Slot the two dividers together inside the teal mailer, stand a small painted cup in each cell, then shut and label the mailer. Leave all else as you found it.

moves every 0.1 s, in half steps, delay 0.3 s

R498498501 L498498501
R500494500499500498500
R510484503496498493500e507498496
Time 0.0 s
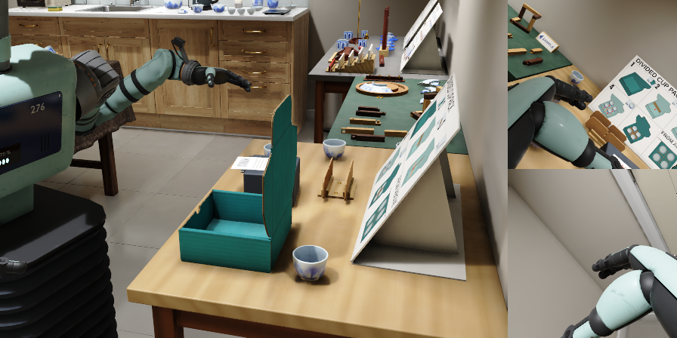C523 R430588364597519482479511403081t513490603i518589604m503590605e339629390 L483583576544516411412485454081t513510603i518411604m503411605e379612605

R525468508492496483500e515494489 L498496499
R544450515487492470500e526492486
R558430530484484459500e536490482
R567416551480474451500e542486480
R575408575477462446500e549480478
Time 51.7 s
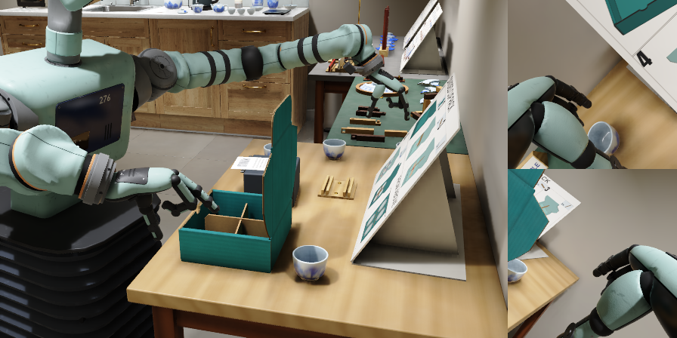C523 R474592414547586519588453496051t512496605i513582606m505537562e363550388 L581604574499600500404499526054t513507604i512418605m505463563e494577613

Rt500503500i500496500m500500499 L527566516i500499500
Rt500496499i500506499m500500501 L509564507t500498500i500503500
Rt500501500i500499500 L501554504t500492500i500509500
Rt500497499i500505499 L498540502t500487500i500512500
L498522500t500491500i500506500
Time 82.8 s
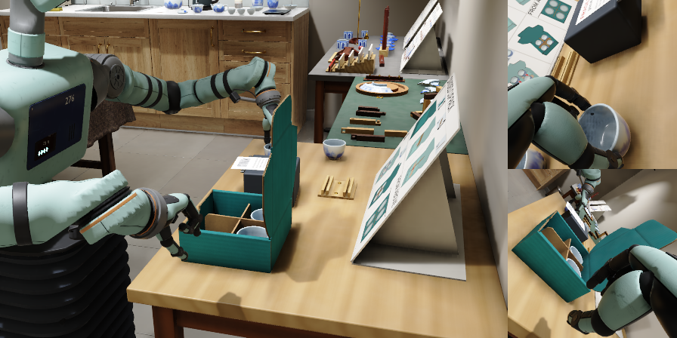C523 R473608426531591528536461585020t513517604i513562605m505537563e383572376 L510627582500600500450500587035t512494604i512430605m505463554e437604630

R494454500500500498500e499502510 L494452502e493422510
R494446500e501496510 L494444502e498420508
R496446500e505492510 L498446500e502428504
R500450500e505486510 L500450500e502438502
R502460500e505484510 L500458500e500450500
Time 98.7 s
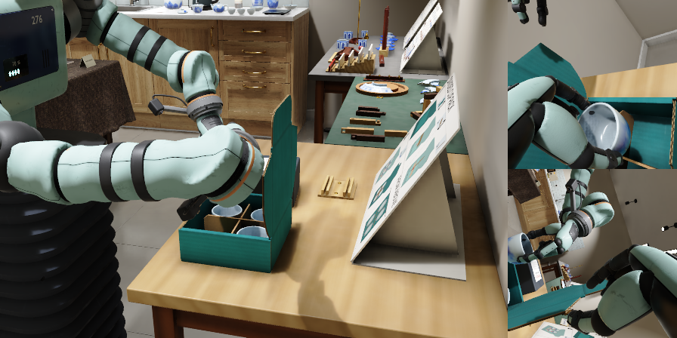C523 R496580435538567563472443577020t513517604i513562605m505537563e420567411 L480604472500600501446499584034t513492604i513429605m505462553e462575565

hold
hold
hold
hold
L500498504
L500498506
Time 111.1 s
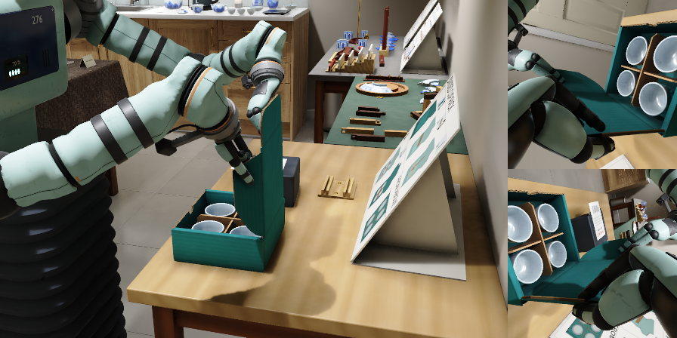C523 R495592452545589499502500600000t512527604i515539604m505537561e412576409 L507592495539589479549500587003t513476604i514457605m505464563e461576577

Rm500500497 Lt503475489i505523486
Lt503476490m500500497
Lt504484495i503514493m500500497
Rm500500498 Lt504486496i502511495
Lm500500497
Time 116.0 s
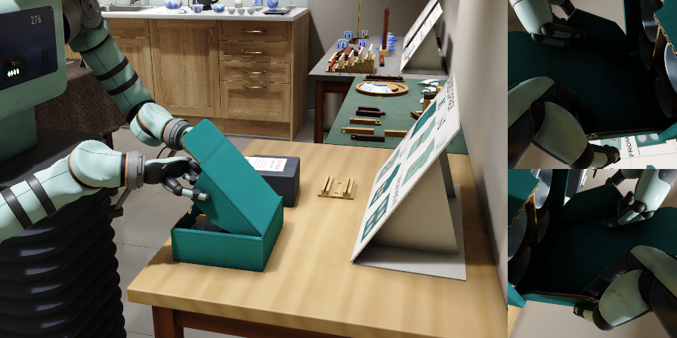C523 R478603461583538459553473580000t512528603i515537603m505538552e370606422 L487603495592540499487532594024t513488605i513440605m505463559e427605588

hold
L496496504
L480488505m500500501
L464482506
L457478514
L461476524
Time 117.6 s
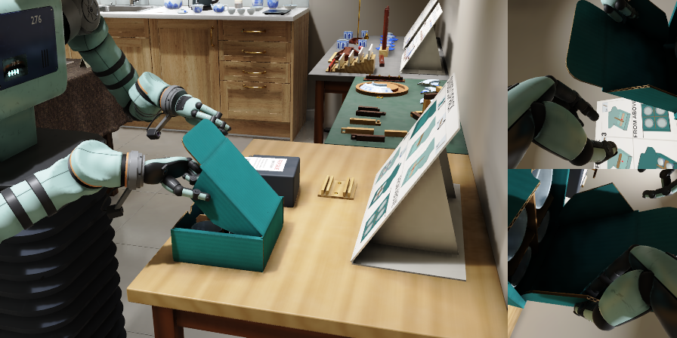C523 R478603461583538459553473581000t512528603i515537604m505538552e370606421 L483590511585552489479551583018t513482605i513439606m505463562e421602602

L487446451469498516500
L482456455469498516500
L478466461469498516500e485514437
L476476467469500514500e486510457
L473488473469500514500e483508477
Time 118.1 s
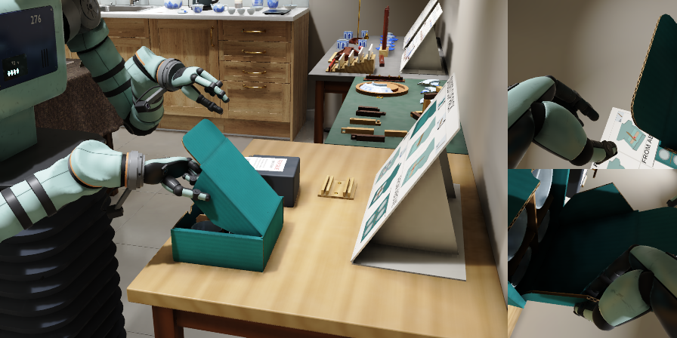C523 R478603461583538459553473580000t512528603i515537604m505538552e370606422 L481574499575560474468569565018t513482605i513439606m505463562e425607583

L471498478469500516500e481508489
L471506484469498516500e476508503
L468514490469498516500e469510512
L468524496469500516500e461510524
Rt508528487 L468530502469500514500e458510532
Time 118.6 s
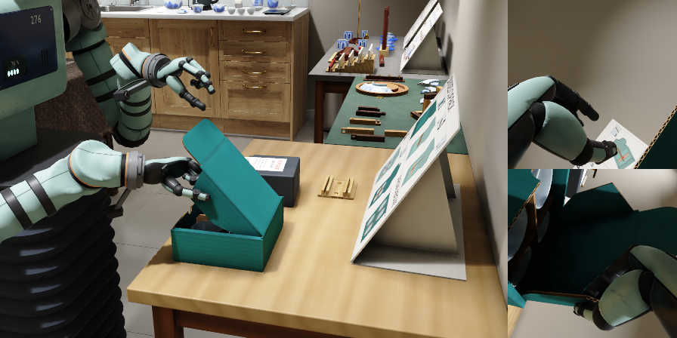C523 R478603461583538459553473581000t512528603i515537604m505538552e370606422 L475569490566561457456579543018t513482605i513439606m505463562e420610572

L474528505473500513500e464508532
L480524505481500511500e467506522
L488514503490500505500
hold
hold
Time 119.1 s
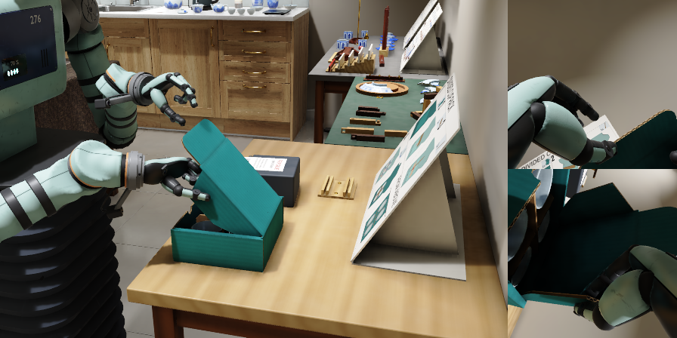C523 R478603461583538459553473581000t512528603i515537604m505538552e370606422 L466576488559555441444580519018t513482605i513439606m505463562e410612578

hold
hold
Rt509528486
L500496502
L502496502
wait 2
L498498500
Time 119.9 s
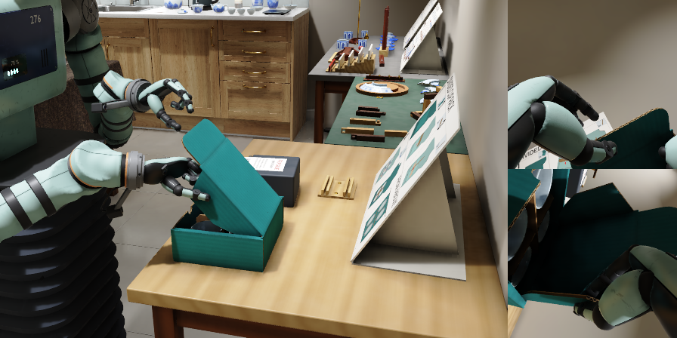C523 R478603461583538459553473581000t513528603i515537604m505538552e370606422 L465578488557554438442580516018t513482605i513439606m505463562e407612579

Rt509526487i505478486 L500498500500500502500
Rt508524489i504480488 L508498494502500508500
Rt508523490i504482489 L515500485503500514500
Rt509522490i504483490 L521506475503498516500e532496468
Rt508521491i503483491 L526514469503498514500t500497500i500503500e545490474
Rt508520491i503484491 L523516473504500508500t500494500i500506500e547488488
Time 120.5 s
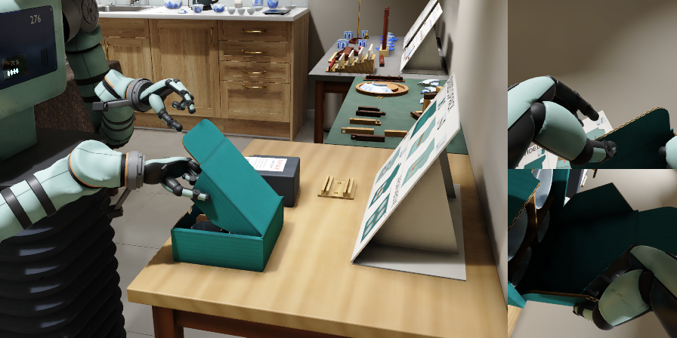C523 R478603461583538459553473581000t513528603i515538604m505538552e370606422 L466578488556556438440578516018t513482605i513439606m505463562e409612578

Rt506515495i502488494 L517514481502500504500e538488500
Rt502505499i500495498 L509508490t500495500i500506500e522492503
Rt500499500i499500500 Lt500495500i500506500e508498502
Rt500499500i499501500 Lt500495500i500506500
Rt501499500i500502500 Lt500495500i501506500
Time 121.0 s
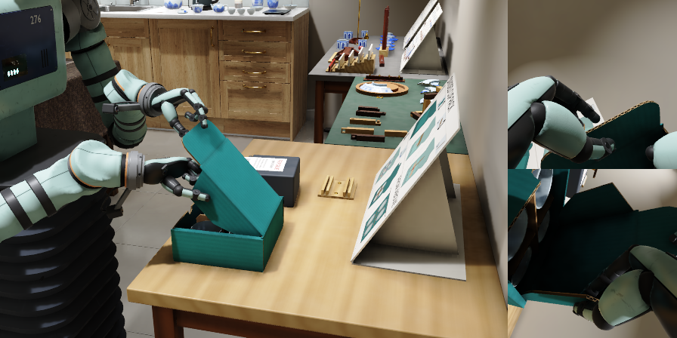C523 R478603461583538459553473581000t513528603i515538604m505538552e370606422 L472582481550563441432571517012t513478605i513444606m505463562e419610573

Rt501498499i499504500 Lt500495500i501506500
Rt502495500i499510500m500500502 Lt500495500i501506500
R498498500t501489500i498522501m500499505 Lt500494499i501506499
Rt501489501i499521499 Lt500494500
Rt500494500i499515500 Lt500497500i500503499
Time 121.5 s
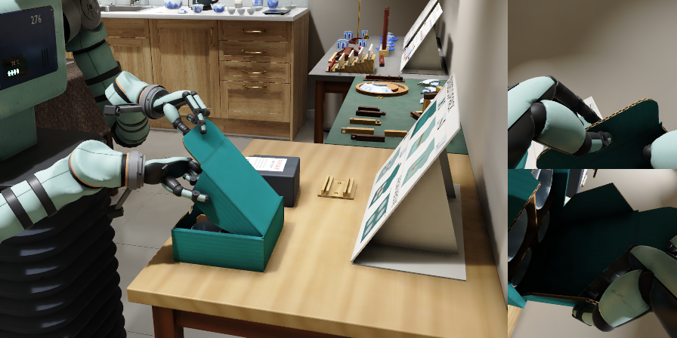C523 R478603461583538458553473580001t512525604i515538604m505538552e370606422 L473583481550563441432571517001t513471605i514452606m505463562e420610573

Rt500500501m500498504 Lt500492497i501510496m500500499
Rt500503500m500500505 Lt502484493i503518492m500500497
Ri500500501 Lt503479490i505524489
Lt502480490m500500497
R498496500 Lm500500497
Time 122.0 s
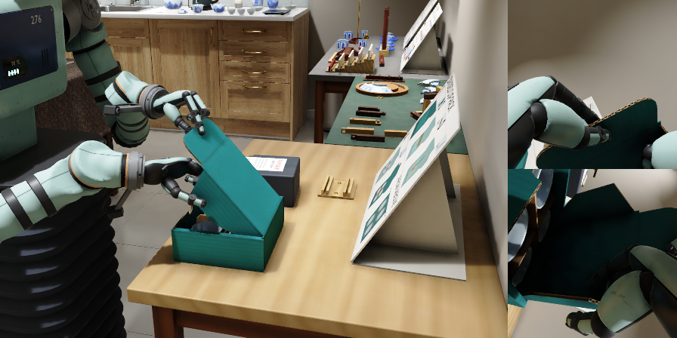C523 R478603461583538458553473580021t513515604i513561605m505536558e370606422 L473583481550563441432571517000t513467605i514455606m505463562e420610573

R498498498
R494496500 Lm500500497
R480488507
R463482514
R453478510 Li504521489m500500498
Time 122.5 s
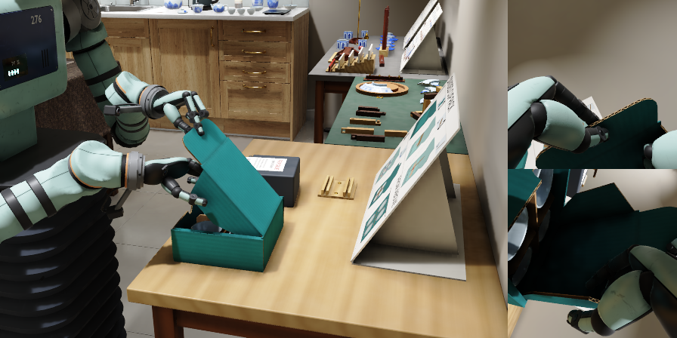C523 R478603460583538458553473580019t513518604i513561606m505537562e369606421 L473583481550563441432571517000t513467604i514457605m505463557e420610573

R452478497t500502500i500497500
R462482468502498504500t499508500i500491500
R475486441506496508500t499511500i500488500 Lm500499498
R496490432513492515500t500510500i500494499
R515490439519490523500t500503500i500495499
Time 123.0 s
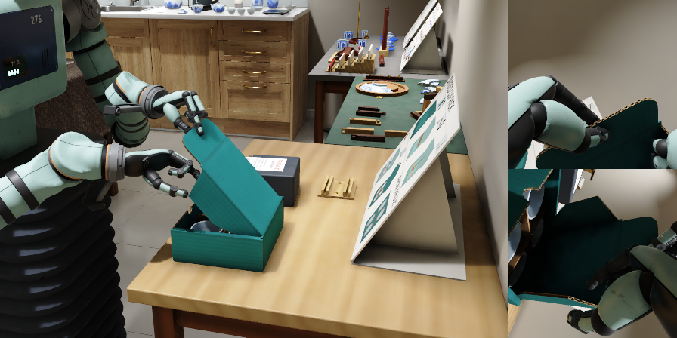C523 R469599461583538458553473580018t513518604i513560606m505537562e363606421 L473583481550563440432571517000t513467604i514457605m505463554e420610573

R537488452521488527500t500503500i500498500
R554486463521488527500t500501499i500497499
R569486480521488527500t501508497i502490497m500500498
R580490496520486529500t500501500i500499500m500500501
R584494508520486529500t501506498i501494498m500500499
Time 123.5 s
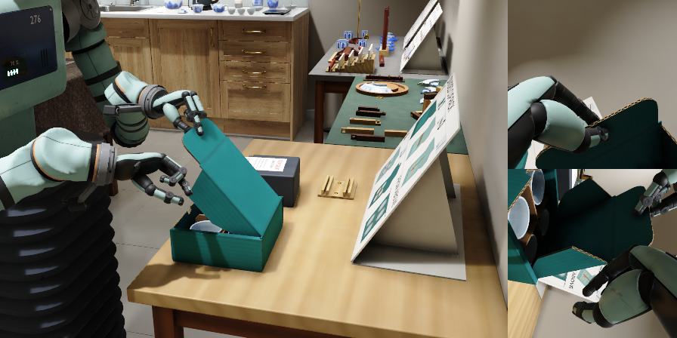C523 R468598447579554469551472581003t513528604i513550605m505537562e366590399 L472583481550563441432571517000t513467604i514457605m505462552e420610573

R583496518521488529500t501512496i502490495m500500498
R579502526519486529500t499498501i499504501m500500501e599444515
R572508532519486529500t499498501i499503501m500500501
R562512539521486527500t500498501i499502501m500500499
R552518545519486527500t500497501i499503501m500500501
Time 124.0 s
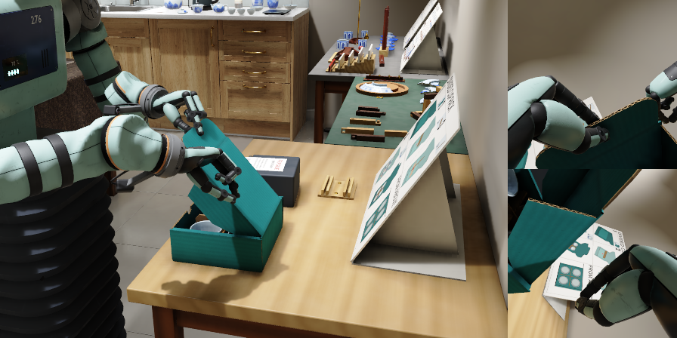C523 R491597446561579492550469581000t513534602i515543603m505537561e392568391 L472582481550563441432571517000t513467604i514457605m505462552e420610573

R544524548519488529500t500503499i500498499m500499500
R535528550521488529500t500498501i500503501m500500501
R525532551519486527500m500500501
R515534553519488527500
R505536550517490527500
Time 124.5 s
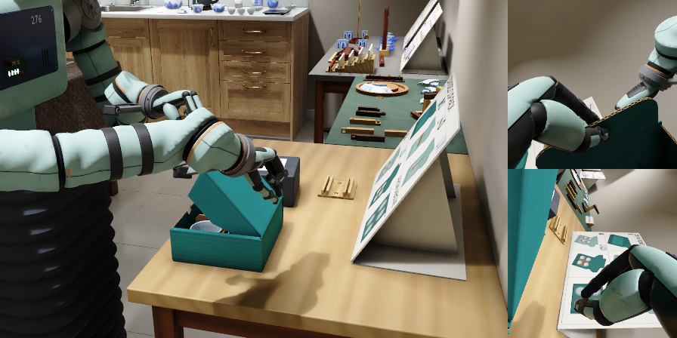C523 R507603456537592514548468581000t513531604i514547605m505537562e414564403 L472582481550563441432571517000t513467604i514457605m505462552e419610573

R498536544515490523500
R488530531509494513500
R479524517
R484512507500500502500
hold
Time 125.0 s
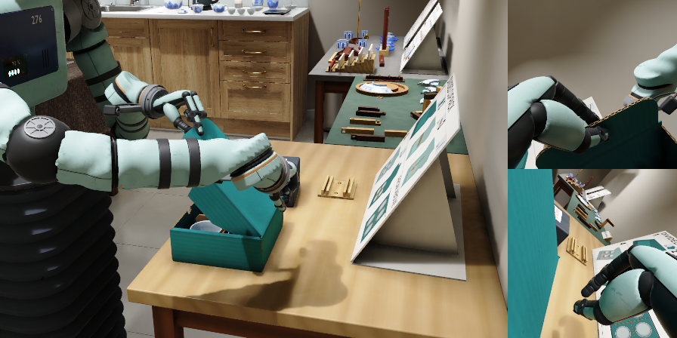C523 R510613470511594533547466581000t513530605i514549605m505537563e427569422 L472583481550563441432571517000t513467604i514457605m505462552e419610573

R498498500500500500500
hold
L498498502500500496500
R494498502 L498502502497500484500
R490500503 L498506500491500474500
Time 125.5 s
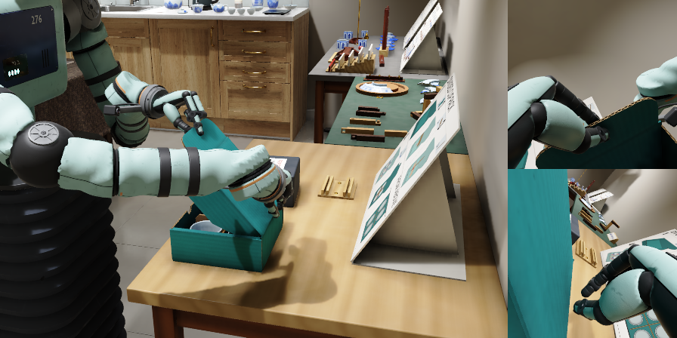C523 R508617472508594534547466581000t513530605i514549605m505537563e426571423 L472583481550563441432571517000t513467604i514457605m505462552e419610573

L494508502490500467500
L494512502492500466500
L494514502492500464500e479504519
L492516502490500463500e481504515
L494518502492502466500
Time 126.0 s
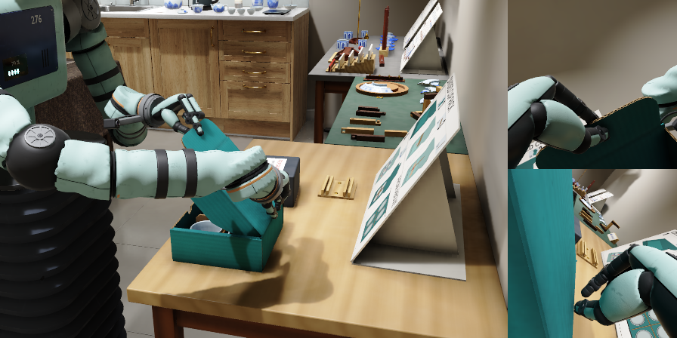C523 R507617472508594534547466581000t512530604i514549605m505537563e425572422 L472583481560550438445582513000t514466604i514457605m505462552e416611577

Rt502500500 L494518500492502466500
L496518500492500466500
Rt503499500 L498520498492500466500
L500522498492500468500t501482492
Rt504499500 L500526498491500474500
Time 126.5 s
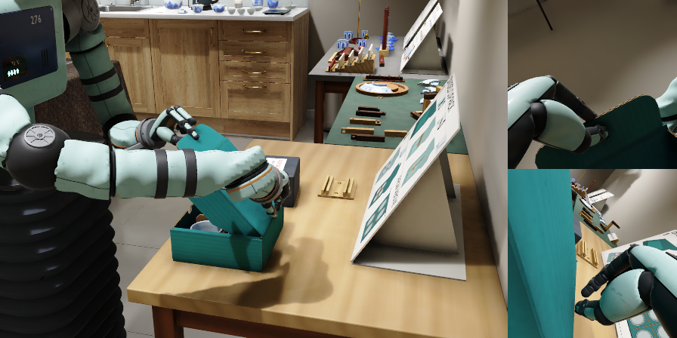C523 R507617472508594534547466581000t511530604i514549605m505537563e425572422 L470586481572523435475597506000t514465603i514456606m505462552e413611581

L504532498495502484500
Rt505498501 L508534496
L508522496502500500500
Rt506498501 L506508498
hold
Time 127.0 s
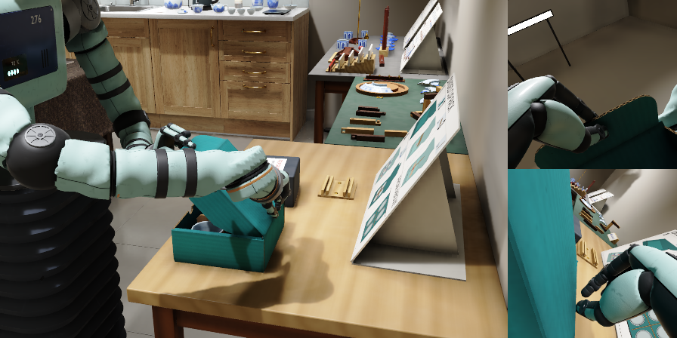C523 R507617472509594534547466581000t511531604i514549605m505537563e425572422 L469592481575500434500600499000t514464603i514455606m505462552e420609582

Rt506497501
hold
Rt507497501 Lt502485494i503518492
R498498502 L500502500502498502500t501495498i501506498
R498496502t507497502 L500504500502498506500t500501500i500499500
Rt507497502 L500506500t500501500i500499500
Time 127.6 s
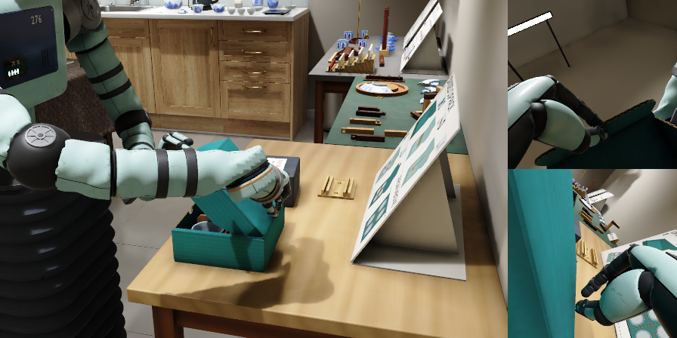C523 R507617472509594534547466581000t511531604i514549605m505537563e425572422 L470595481575500434500600500000t513466604i514456606m505462552e420609581

R494494504t507497501 L500508500502500506500t500499500i500501500
R490490503 L498512500502500508500t500501500i500501500
R486486503 L498514500503500510500t500502500i500500499
R482484505 L498516500503500512500t500510500i499493498m500501503
R478482507 L496518500503500516500t501514500i499487498m500502506
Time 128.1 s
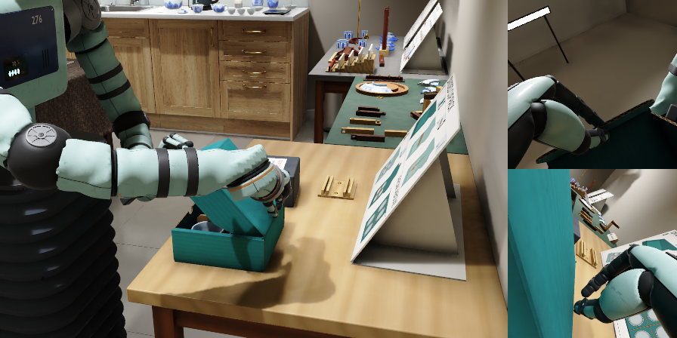C523 R507617472509594534547466581000t512530605i514549605m505537563e425571422 L470596481575503434496600501000t512467604i514452607m505462552e419609581

R474480507t505496501 L496520502505500518500i499487496m500501507
R470480506 L494520502507500520500t500504500i499493495
R465482510 L492518504507498522500m500500504
R463482510e483490471 L492520504505498524500i500504498m500500503
R461484510t505495501 L492520504505500524500i500505500
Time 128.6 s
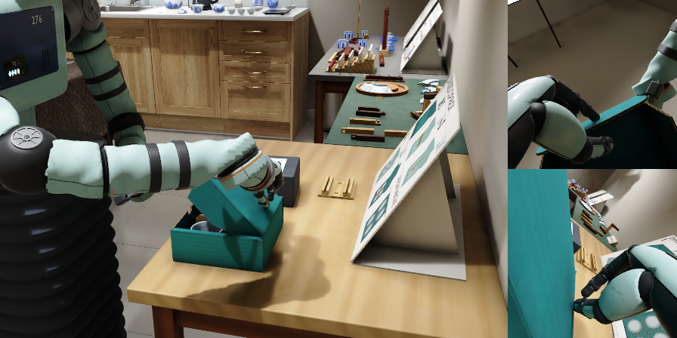C523 R503612473509594534547466581000t514531604i514549605m505537563e422571416 L469602481574515434484599504016t513479604i513438605m505464557e415611582

R461488512 L492522504507500522500t500499500i499505502
R459490512 L494524502507500522500i499505502
R461492510 L496522500505500520500i499504502
R476496507 L498512500503500512500i500502502
Rt502496501 Li500501502
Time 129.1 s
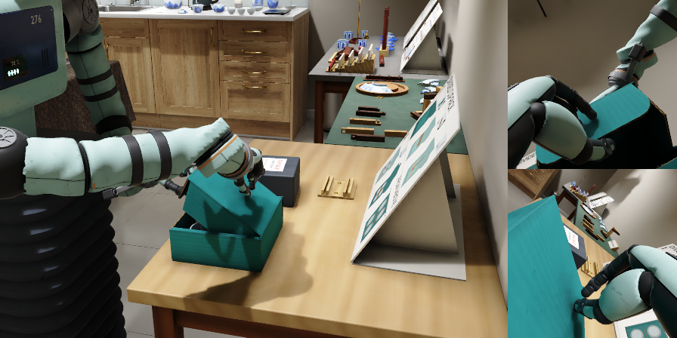C523 R495608475509594534547466581000t513531604i514549605m505537563e417568408 L466608482570532436465593509015t513479604i513439602m505463562e406612583

L502500500500500502500i500499502
R498500502t501497501
Rt500497500 Li499497501
Li499496501
Rt499498500 Li499495501
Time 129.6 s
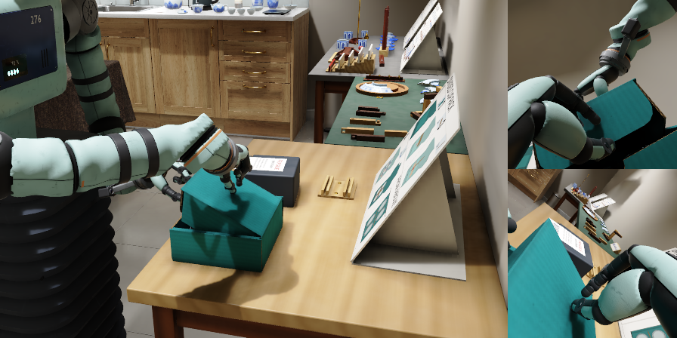C523 R489607477508594534547466581001t516529605i514549605m505537563e414568405 L465612482565542437455588511011t513479604i513446605m506463562e403613583

R492502502t499498501 L498504502502500506500i499494501
R488506503 L494510504503500514500
R486510505t500498501 L492514504505500518500i499495501
R488512505 L494514504505500518500i499495501
R490512503 L494514504505500516500
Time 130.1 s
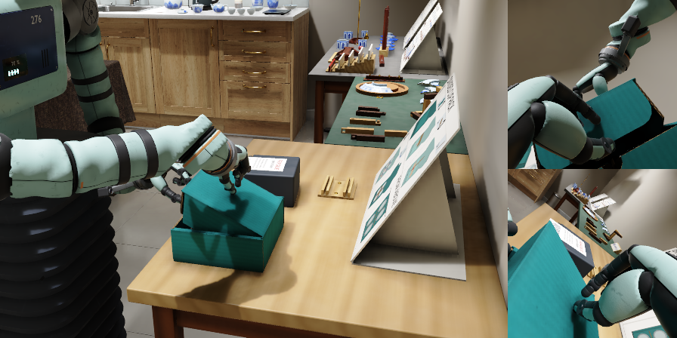C523 R488607477508594534547466581000t513530604i514549605m505537563e414568405 L465613482563545437451586512012t513478604i513444605m506463562e402613583

R492512504t503497501 L494516504503500514500
R492512504 L492514504503500512500
R492510504t504496501 L488512503503500512500
R494510504t504496501 L484508505503500512500
R494508504t504496501 L484506505503500510500i500499499
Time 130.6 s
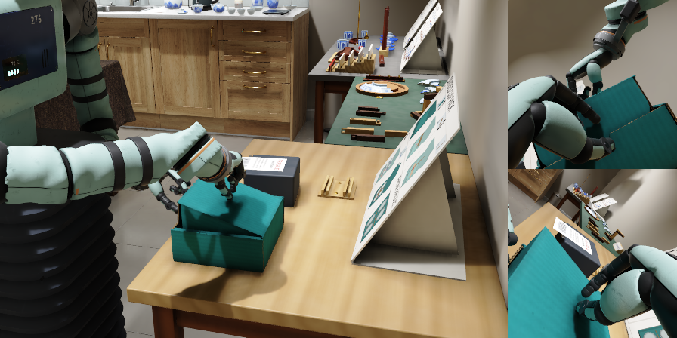C523 R486610477508594534547466581000t511531604i514549605m505537563e412570405 L462619483555556439439577516012t513478604i513443606m506463562e397613583

L488504503i501502499
R496500502 Li501503499
hold
L500496502
R498502502t502497501 L500494506
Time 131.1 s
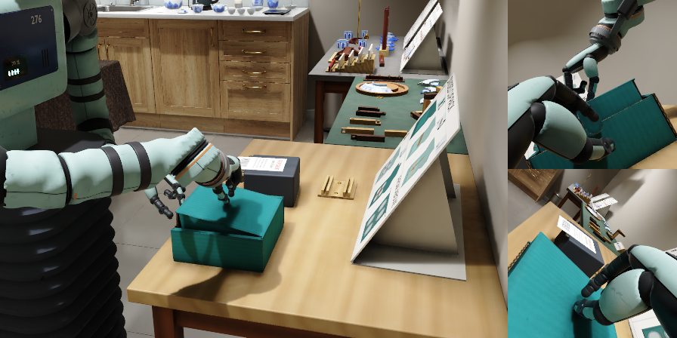C523 R485612478508594534547466581000t513530604i514549605m505537563e411571405 L459621484551562440433572518014t513478604i513441605m506463562e395613583

R498506502 L495484518
R498508502 L492472534
R496510502 L490462546
R496510504t500497501 L489458550
R496510504 L490462544
R496512502 L492470536
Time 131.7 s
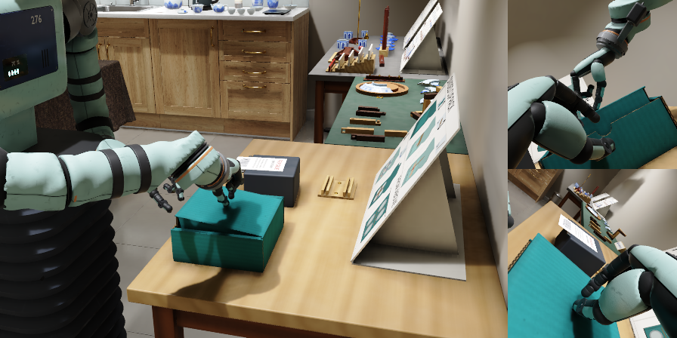C523 R485614478508594534547466581000t514530605i514549605m505537563e411572405 L458619486551562440433572518013t513479604i513442605m506463562e394613587

R496512500t500498500 L495482520
R498510502t500498500 L498492506
R498506502t500498500
R498500500
R498490502t499498501
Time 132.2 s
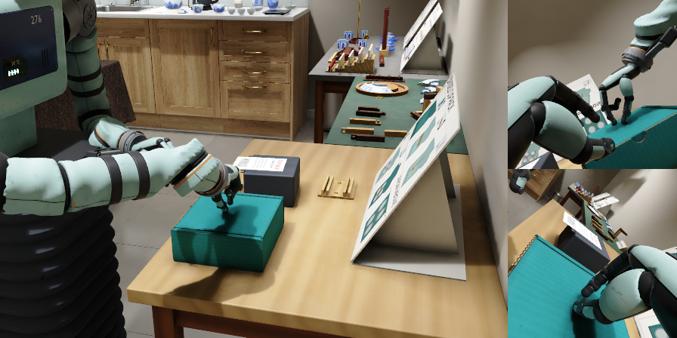C523 R485617478508594534547466581000t514530605i514549605m505537563e411574406 L456610497550562440433572518013t513479604i513442605m506463562e392610596

R498476500t499497501
R497464490t499500500
R493460480
R491464480t500502499
R493472484t500501500
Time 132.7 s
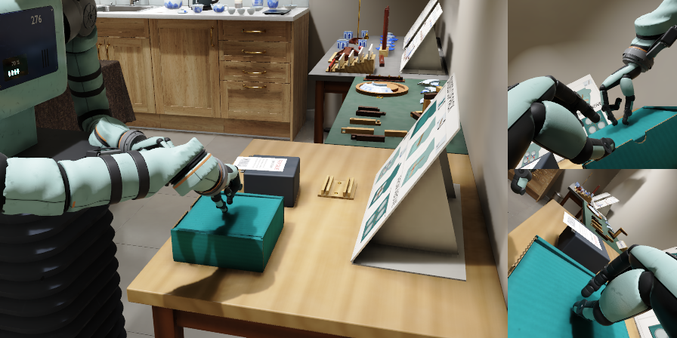C523 R485616478508594534547466581002t513528605i514549605m505537563e411573405 L456610497551562440433572518013t513479604i513442605m506463562e392610596

R496484492
hold
hold
hold
hold
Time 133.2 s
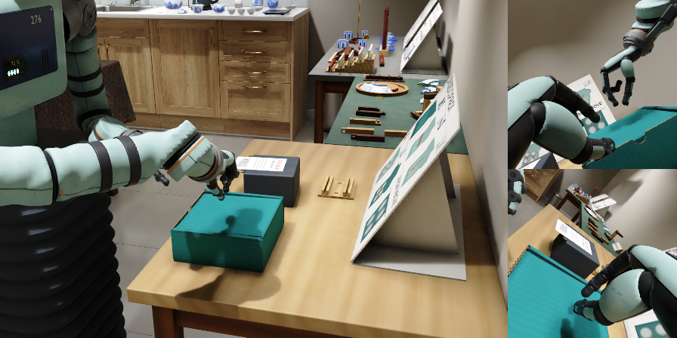C523 R483608473508594534547466581000t513530605i514549605m505537563e409569401 L456610497551562440433572518013t513479604i513442605m506463562e392610596

Lt500503501i500496501m500500504
Lt500513502i500485502m499499517
Lt500524501i502476501m498481536
Lt500527498i502475498m496454538
Lt500521497i505482497m499454526
R498496500 Lm500467508
Lm501482501
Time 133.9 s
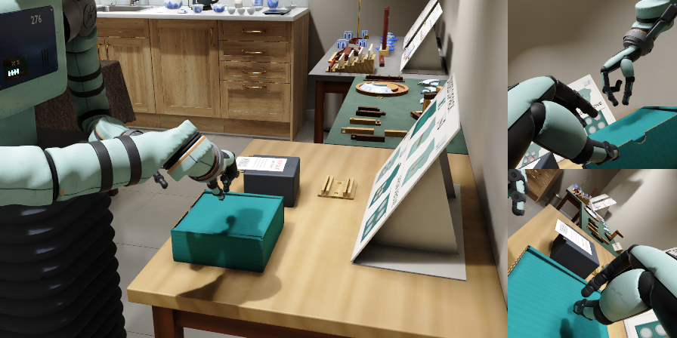C523 R483608473508594534547466581000t513530605i514549605m505537563e409569401 L456610497551562440433572518031t513490606i513429607m505462580e392610596

hold
Lm500495500
R498498500500502500500t500497500i499503500 L500498504t500498501i500503501m500503500
R500498492502508506500t500492500i499508500 L511500517496496492500t500492501i500508501m500509499
R503498484501516512500t500487500i499513500e501482490 L524504529495490482500t500489501i500511501m500511500
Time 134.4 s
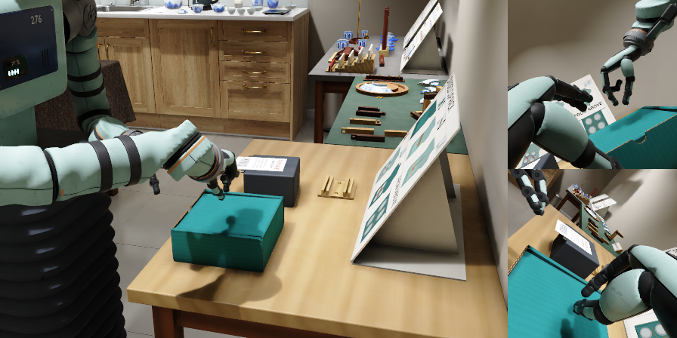C523 R483608473508594534547466581000t513530605i514549605m505537563e409569401 L456610497551562440433572518081t513510603i518411604m503412606e392610596

R503496478503524516500t500486500i499514500 L536508542495486476500t500488501i500512500m500511500e480496507
R503496472503528520500i500510500 L541512552495486472500i500511500m500512500e491494514
R506496470503528522500 L543516562495484472500t500494499i500511500m500512500e505490524
R505496472505528522500 L540520572497484472500t500497498i500511500m500512500
R505498472505528520500i500501500 L536518584499484478500t500493499i500511500m500512500
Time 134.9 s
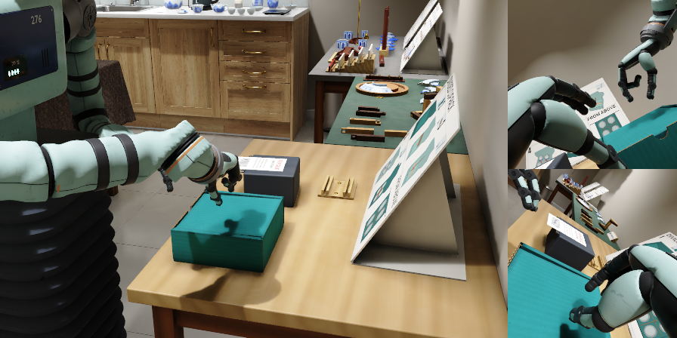C523 R484608470505593535559469575017t512519605i513560605m505537563e408566399 L462611503561554442440579512066t512501605i518422606m503422605e388609598

R505498472503528520500 L529516590503486486500t500490500i500511500m500511500
R504496470503530520500 L525506589506488496500t500489500i500506500m500506500
R504496470503530522500 L524496585510490503500t500489500i500504500m500504500
R504496470503528522500 L517490567510492507500t500499500i500503500
R503498472503526520500 L512490545508494506500t501493499i500507499m500504499
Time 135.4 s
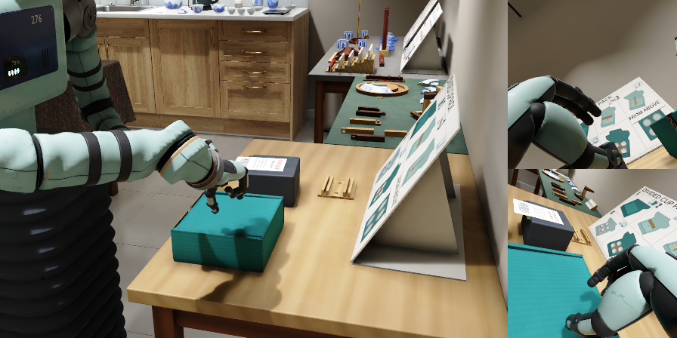C523 R486608462495592539582481555025t512513605i513565605m505537563e407560396 L473616524578539451458591505038t513490605i518439606m503440606e391604608

R503498474503524516500 L505492522t500497500i500501500m500500499
R503498480503518512500 Lt500494499i500502499m500501499
R501498490502510508500 L498498500t500498500i500497500m500498500
hold
hold
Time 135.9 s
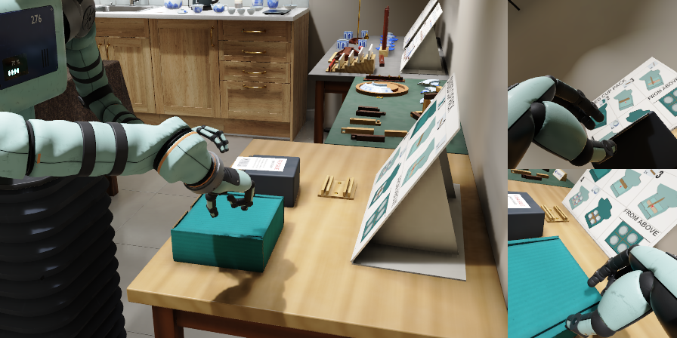C523 R487608454489589544595497531025t512513605i513566605m505537563e407554393 L477615540579545459454588508022t513480604i518446605m503445605e388598617

L512500495
L527504487
L533508482
L535508480t500498500i500502500m500502500
R498496500 L531506482t500496500i500504500m500504500
